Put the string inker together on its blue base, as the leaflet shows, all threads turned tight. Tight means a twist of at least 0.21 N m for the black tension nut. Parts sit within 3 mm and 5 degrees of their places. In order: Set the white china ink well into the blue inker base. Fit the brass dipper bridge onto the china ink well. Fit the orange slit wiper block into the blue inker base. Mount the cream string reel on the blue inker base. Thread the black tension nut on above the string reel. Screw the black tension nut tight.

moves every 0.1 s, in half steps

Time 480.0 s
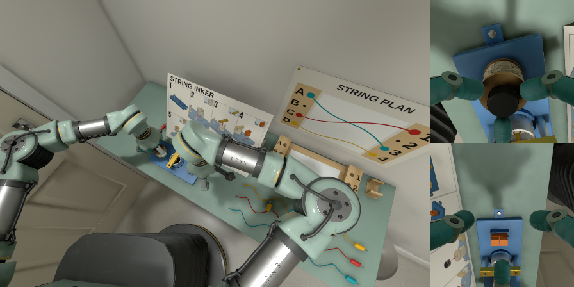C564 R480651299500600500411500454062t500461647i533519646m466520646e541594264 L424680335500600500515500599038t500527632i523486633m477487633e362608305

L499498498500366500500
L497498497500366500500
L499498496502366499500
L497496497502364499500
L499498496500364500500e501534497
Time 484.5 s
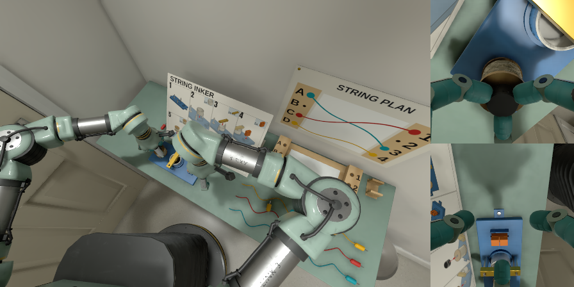C564 R480651299500600500411500454062t500461647i533519646m466520646e541594264 L424681335500600500551500414022t500520632i517491633m484491632e365599304

L497496499500634500500
L497496497500634500500
L497496497500630500500
L497496497500616500500
L497496497500594500500
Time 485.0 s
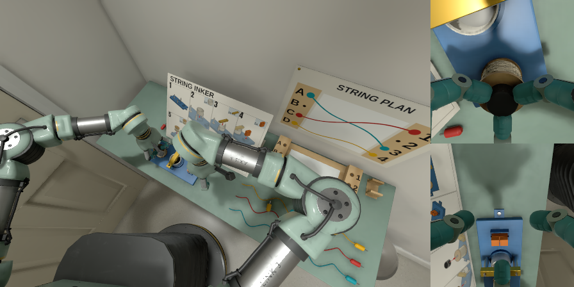C564 R480651299500600500411500454062t500461647i533519646m466520646e541594264 L424681335500600500460500408022t500519632i517491633m484491632e365597304

L497496497500556500500
L497496497500526500500
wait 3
Lt500496498i492505495m507504496
Lt500499499i498501499m502501499
Lt500501500i501500500m499500500
Lt500503500i502499500m498499500
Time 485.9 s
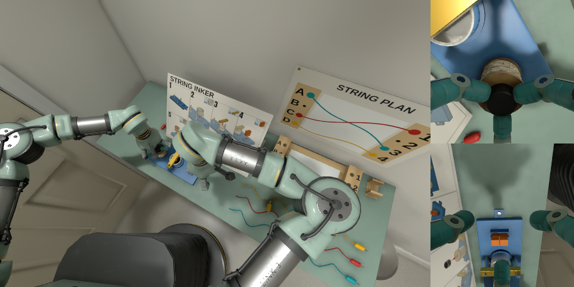C564 R480651299500600500411500454062t500461647i533519646m466520646e541594264 L424681335500600500444500417024t500520632i518490633m484491632e365596304

Lt500504500i502499500m497498500
Lt500504500i503498500m497498500
Lt500502500
Lm498499500
L499498498i501499499
Lt500501500
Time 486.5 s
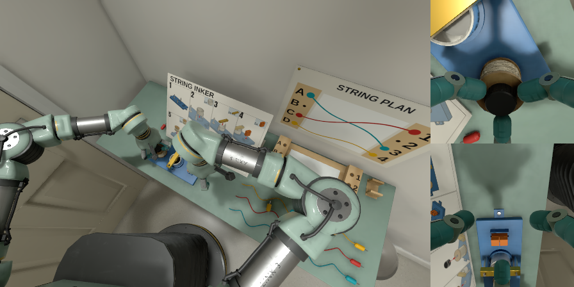C564 R480651299500600500411500454062t500461647i533519646m466520646e541594264 L424681335500600500444500417033t500524632i522488633m479488633e365596304

L499498498500490500500t500503501i501499500m497498500
L499498496500464500500i501499500
L499498496500432500500e501516502
L499496496500398500500
L497496499500378500500
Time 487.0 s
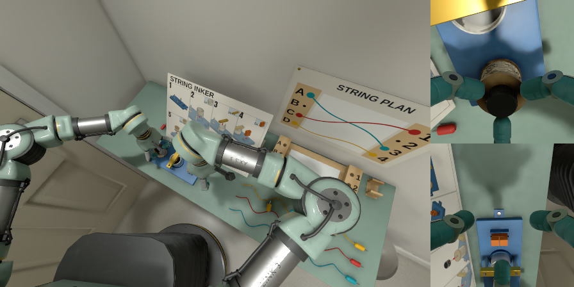C564 R480651299500600500411500454062t500461647i533519646m466520646e541594264 L425681335500600500484500401038t500527633i523487633m477486633e365598304

L497496499500366500500
L497498499500364500500
L497498499502364499500
L497496499502364499500
L497496497502362499500
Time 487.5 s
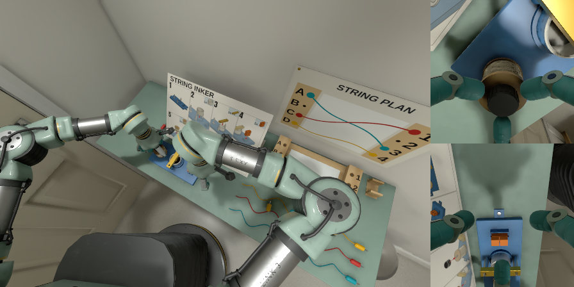C564 R480651299500600500411500454062t500461647i533519646m466520646e541594264 L424680335500600500576500435038t500527633i523487633m477486633e364600305

L497498497500362500500
L499498496500362500500
L499498498500364500500
L499498498500364500500
L497496499502364499500
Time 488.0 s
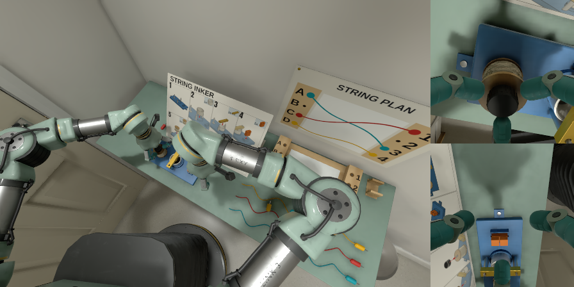C564 R480651299500600500411500454062t500461647i533519646m466520646e541594264 L425680335500600500595500533038t500527633i523487633m477486633e363603305

L497496497502362499500
L499498496502362499500
L499498496500362500500e498530501
L497498499500364500500
L497498499500364500500
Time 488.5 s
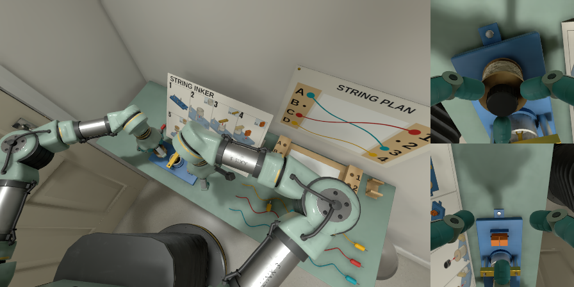C564 R480651299500600500411500454062t500461647i533519646m466520646e541594264 L424680335500600500520500598038t500527633i523487633m477486633e362607305

L497498499500368500500
L499496496500382500500
L497498497500406500500t500493500i495503500m505503500
L497498497500444500500t500486500i489506500m511506500
L497498499
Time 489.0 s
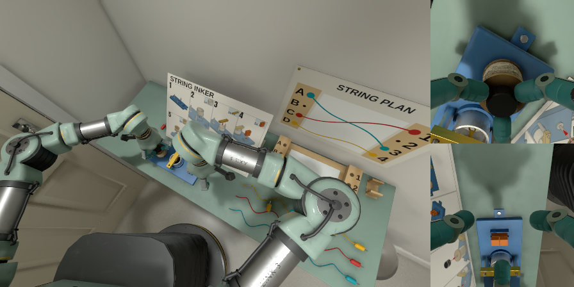C564 R480651299500600500411500454062t500461647i533519646m466520646e541594264 L424680335500600500450500587025t500519634i518490633m482489633e361611305

L499496498502494499500t500493499
Lt500497494i491505492m509506492
Lt500489488i481511482m518512482
Lt500482484i475514473m525515473
Lt500483486i476513476m524514476
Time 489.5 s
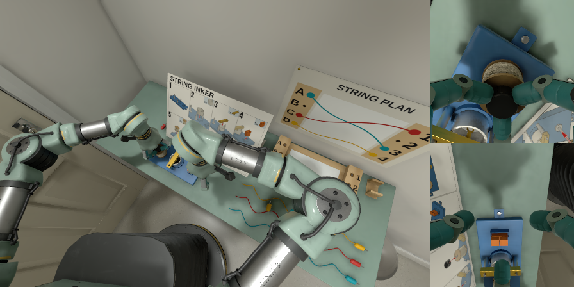C564 R480651299500600500411500454062t500461647i533519646m466520646e541594264 L425681335500600500449500586022t500519631i516492632m483490632e361611305

Lt500483487i476512478m524514478
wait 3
L497494499500526500500
L497494499500556500500
L497494499500588500500
L497494499500608500500
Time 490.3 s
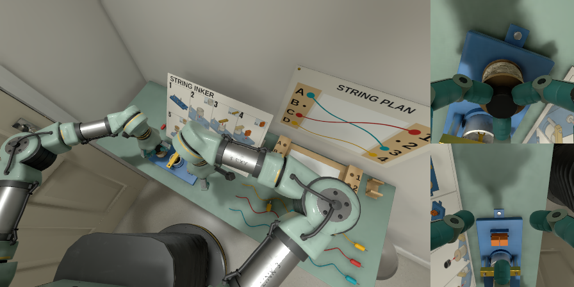C564 R480651299500600500411500454062t500461647i533519646m466520646e541594264 L424681335500600500474500596022t500518631i516491632m483490632e361610305

L499494498500618500500
L499494498500622500500
L499494498500622500500
L497494497500622500500
L497494497500622500500
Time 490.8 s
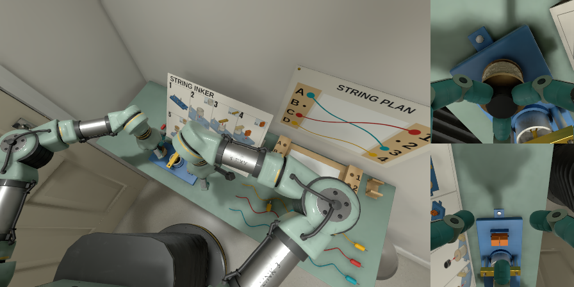C564 R480651299500600500411500454062t500461647i533519646m466520646e541594264 L425681335500600500560500580022t500518631i516491632m483490632e363606305

L497494497500620500500t500484488m523515477
L497494497500608500500
L497494497500592500500
L497494497500570500500
L497494497500554500500
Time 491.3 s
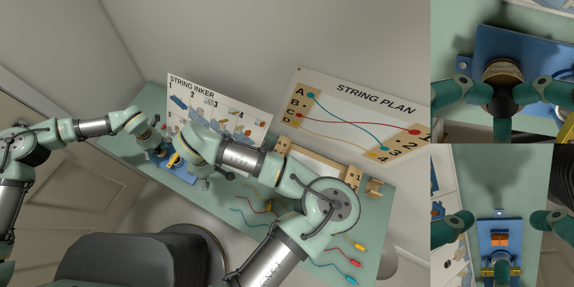C564 R480651299500600500411500454062t500461647i533519646m466520646e541594264 L425681335500600500599500516022t500519631i516492632m483491632e363603305

L497494497500548500500
L497492497500552500500
L497492497500556500500
L497492497500558500500
L497492497500558500500
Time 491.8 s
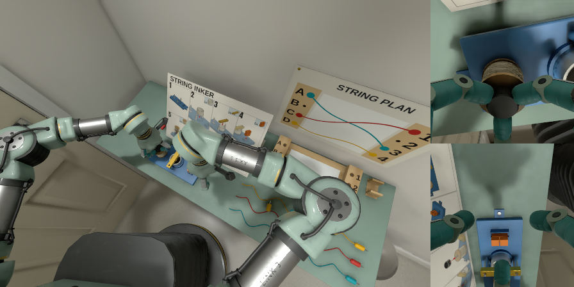C564 R480651299500600500411500454062t500461647i533519646m466520646e541594264 L425681335500600500597500476022t500519631i516492632m483491632e364601305

L497492497500558500500
L497492497500558500500
L497492497502560499500
L497492497501560497500
L497492497499558498500
